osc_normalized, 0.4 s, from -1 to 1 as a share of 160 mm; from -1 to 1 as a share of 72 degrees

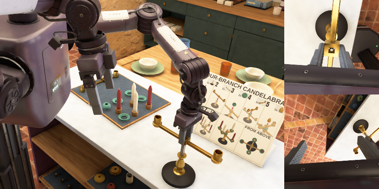R 299 -116 494, 19 0 -98, 0 100 0, 110. L 538 133 190, 0 0 -100, -59 -81 0, 30. Base. Camera 446 -691 866, -8 85 -52, 99 13 6

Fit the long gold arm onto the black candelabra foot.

[-0.002, 0.000, 0.001, 0.000, 0.000, 0.000, -1.00, 0.000, -0.004, -0.060, 0.000, 0.000, 0.000, 0.99, 0.000, 0.000, 0.000]
